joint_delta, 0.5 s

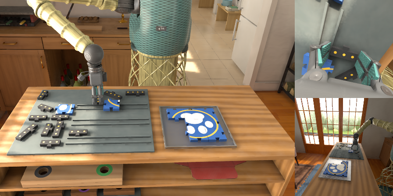R joints 116 59 43 123 -92 -63 -40, 593 -305 30, 0 1 -100, -99 -17 0, 82. Torso joints 682. Base. Camera 1680 -42 725, -85 -2 -53, -3 100 2

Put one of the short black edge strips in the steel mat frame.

R500500500500500501500482 B500500500
